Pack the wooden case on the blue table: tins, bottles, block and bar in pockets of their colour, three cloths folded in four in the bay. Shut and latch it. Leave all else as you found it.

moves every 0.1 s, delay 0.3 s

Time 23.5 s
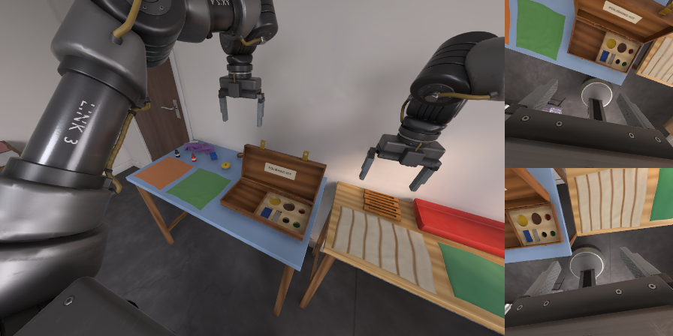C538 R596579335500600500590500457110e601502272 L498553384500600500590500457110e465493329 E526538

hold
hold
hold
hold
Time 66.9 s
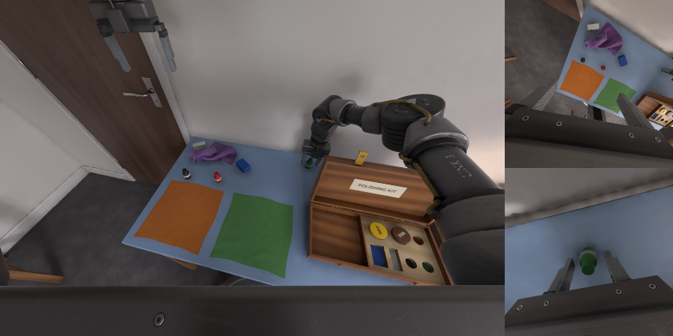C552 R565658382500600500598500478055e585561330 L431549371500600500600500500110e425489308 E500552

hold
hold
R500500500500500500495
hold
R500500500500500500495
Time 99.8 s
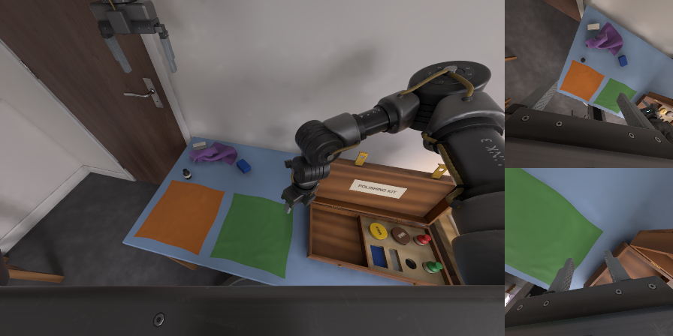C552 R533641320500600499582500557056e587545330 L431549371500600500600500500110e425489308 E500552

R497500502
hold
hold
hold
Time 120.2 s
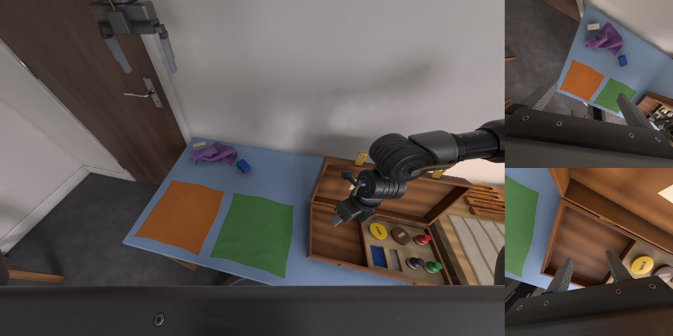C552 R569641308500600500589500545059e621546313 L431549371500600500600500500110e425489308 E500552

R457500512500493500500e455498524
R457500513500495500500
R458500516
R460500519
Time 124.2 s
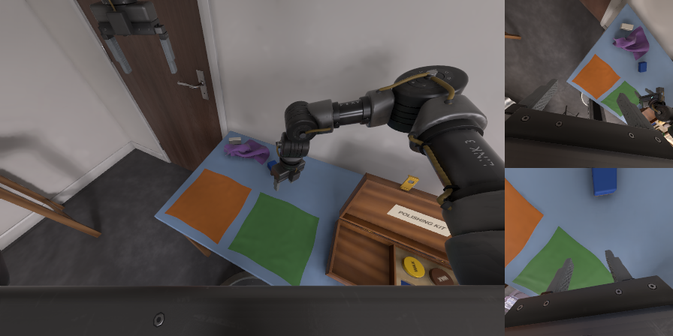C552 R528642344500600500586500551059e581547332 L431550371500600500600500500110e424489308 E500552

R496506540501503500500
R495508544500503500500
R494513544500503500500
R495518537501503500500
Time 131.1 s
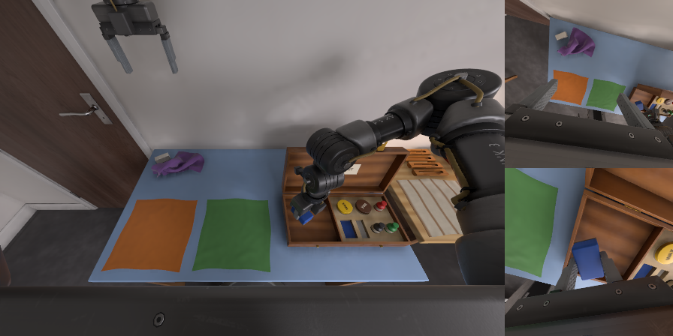C552 R540641313500600500584500554041e593547328 L431550371500600500600500500110e425489308 E500552

B500500445
L498500499 B500500456
R499500500 B500500466
B500500478
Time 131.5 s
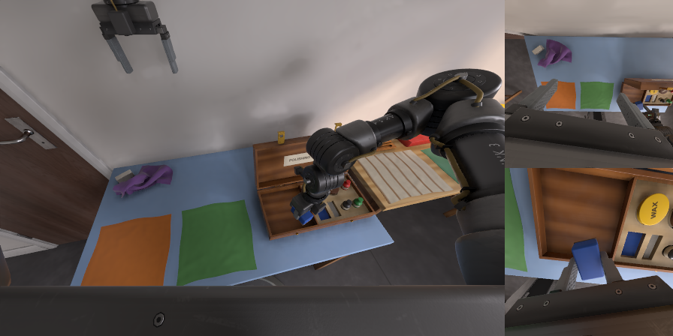C552 R540641313500600500584500554041e593547328 L431550371500600500600500500110e425489308 E500552

L498500499 B500500490
R498500500 L497500499
hold
R499499500
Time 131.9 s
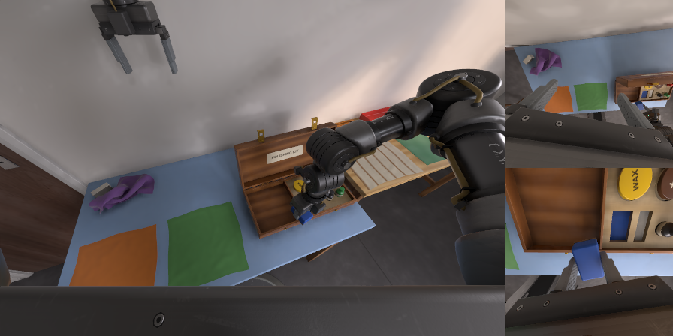C552 R540642313500600500584500554041e593547328 L431550371500600500600500500110e424489308 E500552

hold
hold
hold
R500500500
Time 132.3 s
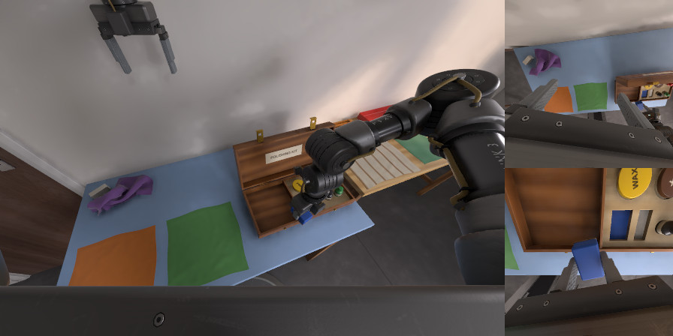C552 R540641313500600500584500554041e593547329 L431550371500600500600500500110e424489308 E500552

hold
L500500500
hold
L500500499500500500497
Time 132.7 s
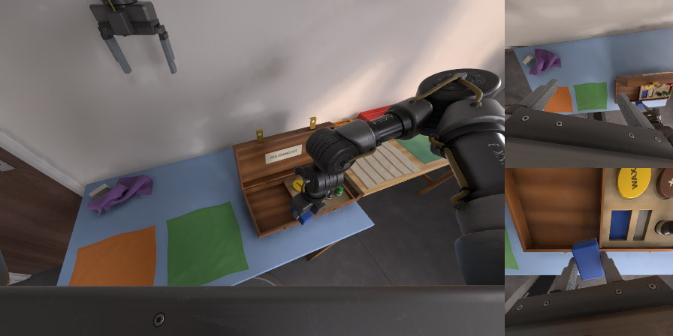C552 R540641313500600500584500554041e593547329 L431550371500600500600500500110e424489308 E500552

R501500503500501500500 L494503497500501500500
R502500507 L487508494500502500492e479495492
R504500511500503500500 L478514490500504500500e467493486
R505500514500504500500 L473519487500505500495e460494484
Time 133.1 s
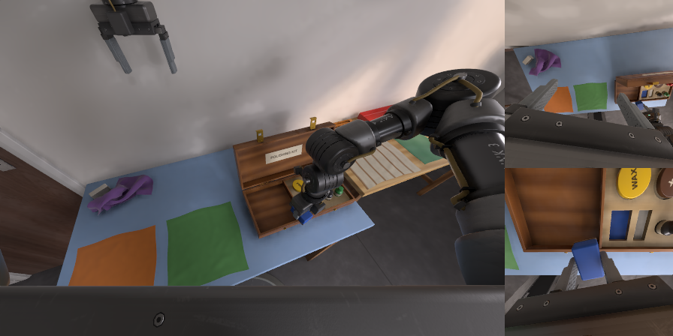C552 R540641313500600500584500554041e593547328 L430550371500600500600500500110e423489308 E500552

R507500516500505500500 L468523485500506500500e456500486
R509500518500504500500 L466525484500507500494e455504487
R509501517500504500500 L465527484500507500500e456508487
R509502516500505500500 L465527485500507500494e459509488
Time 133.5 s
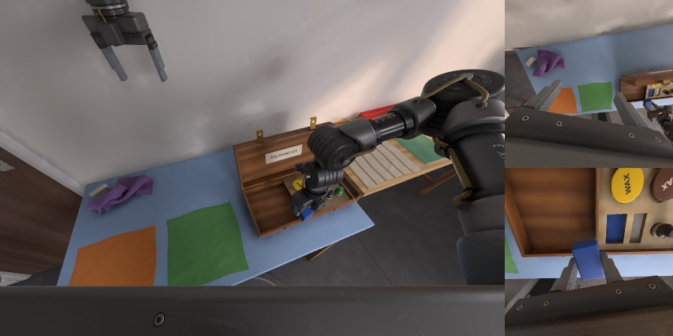C552 R542642318500600500586500551041e596547327 L422556367500600500600500495097e409487303 E500552

R510502513500505500500 L465528485500507500500e461512489
R511502512500505500500 L465528485500507500494e461517491
R512504510500505500500 L466528485500507500500e462519491
R513506511500505499500 L466528486500507500494
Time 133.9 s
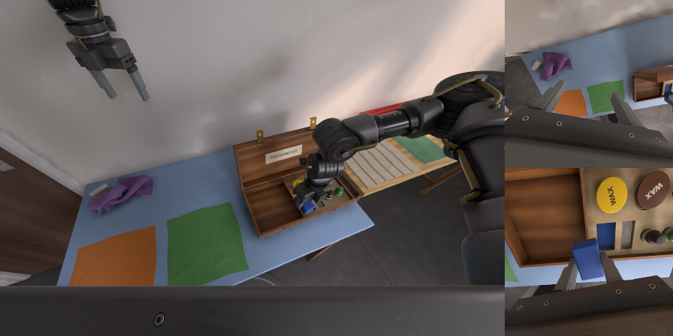C552 R545642323500600500589500546041e599547326 L411565362500600500599500487085e397489299 E500552

R513510509500505499500 L467529487500507500500e467521491
R513513509501505500500 L467530487500507500494e468524491
R510515506501504500500 L467529487500507500500
R506515504500504500500 L467529487500507500495
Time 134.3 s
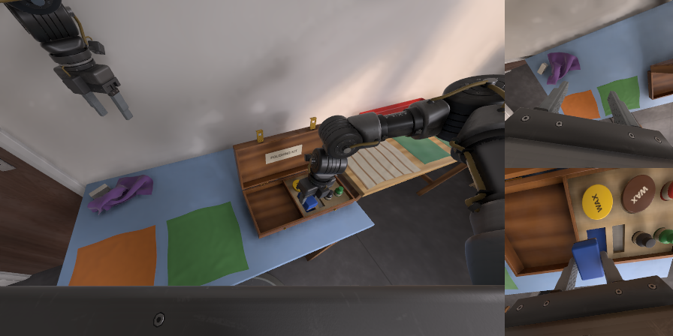C552 R549644328500600500591500540041e604548324 L398575356500600500597500478073e383496295 E500552

R502514501 L467530487500507500500e474523491
R500513500 L467531488500507500496e474526491
R500510500 L467531489500507500500e476526491
R500508499 L467531489500507501497e477528492
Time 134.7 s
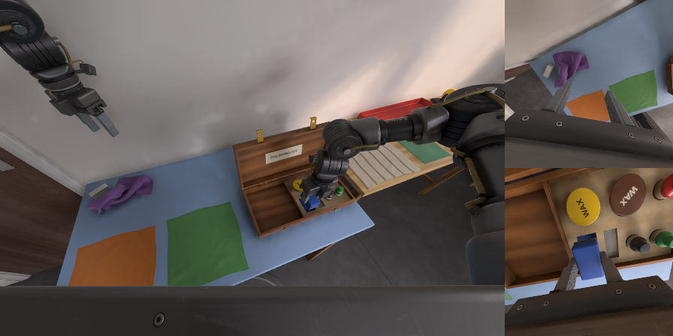C552 R553649330500600500594500535041e606552323 L385586351500600500595500469062e371504292 E500552

R500504500 L467531490500507501500
L466531492500506500497
L465532494500506500500e486526496
L464532496500506500497e486529496
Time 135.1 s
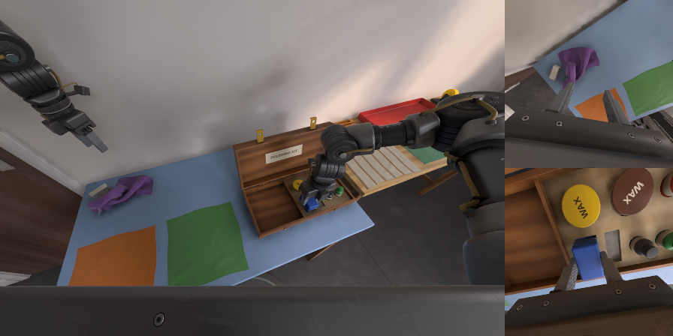C552 R553653330500600500594500534041e606555323 L371600347500600500591500459055e360517287 E500552

L465533497500507501500e488529497
L465532498500506500500e490528498
L467533499500506500500e493527501
L468534499500506500495e494528501
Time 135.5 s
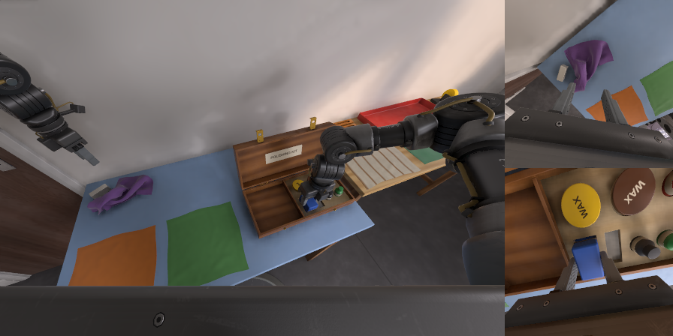C552 R553654330500600500594500534041e606555323 L358612344500600500587499452049e355527286 E500552

L471536500501507501500e496530504
L473537500501507501500e498529505
L476538501501505501500e501529508
L479538501500504500500e502527509
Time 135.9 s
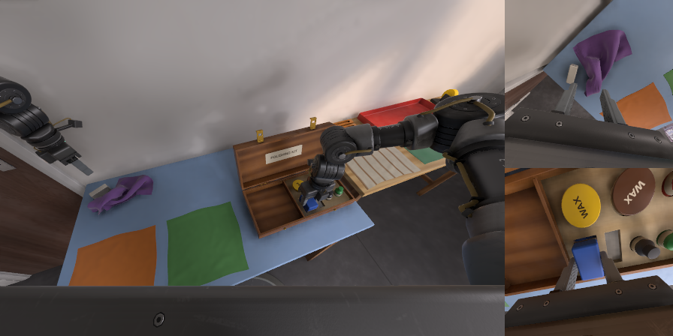C552 R553654330500600500594500534041e606556323 L345625344501600499583499444044e352538287 E500552

L484536501500503500500e504525510
L487532500e504524508
L492524500501502500500e502519504
L494518501e501514504
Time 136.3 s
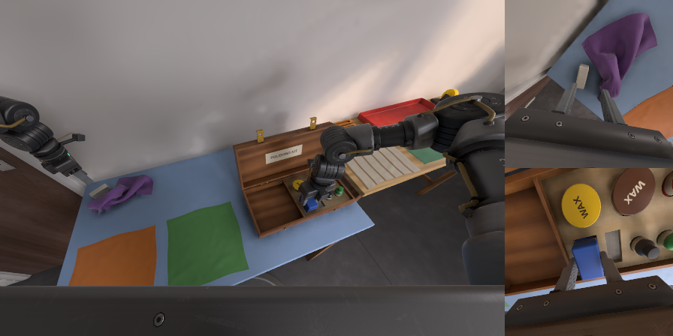C552 R553653330500600500594500534041e606555323 L336639344500600500579500439044e353548290 E500552

L497509500
L499505500
hold
hold
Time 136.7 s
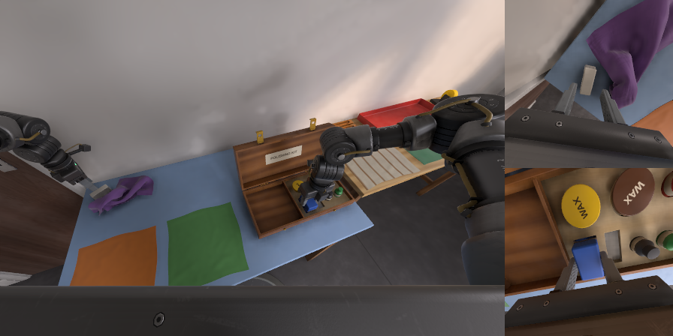C552 R553654330500600500594500534041e606557323 L333650344500600500577500437044e355555292 E500552

hold
R500502500
R500503501
R500505501
R500505500
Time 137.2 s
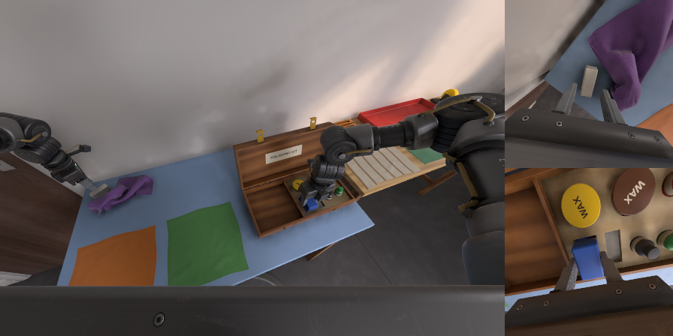C552 R553654330500600500594500534041e606556323 L333649344500600500578500437044e354554292 E500552

R500506500
R500505500
R500505500
R500505500
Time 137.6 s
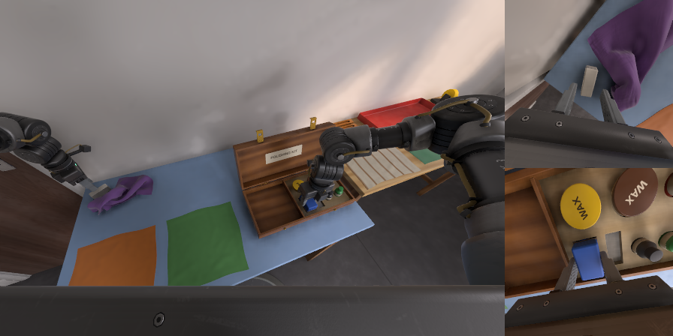C552 R553656330500600500594500534041e605557323 L333649344500600500578500437044e354554292 E500552

R500504500
hold
hold
hold
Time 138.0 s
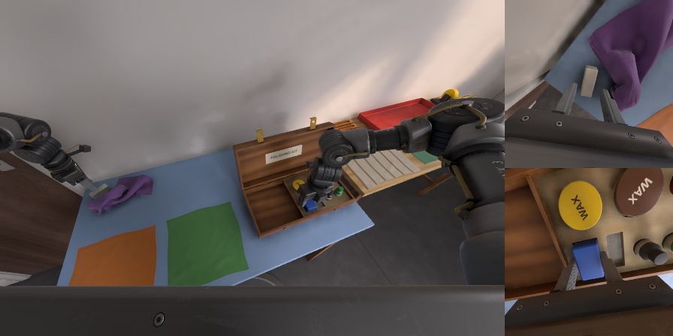C552 R553658331500600500594500534041e605559323 L333649344500600500578500437044e354554292 E500552

R500500499500500500510
R500500500500500500507
hold
hold
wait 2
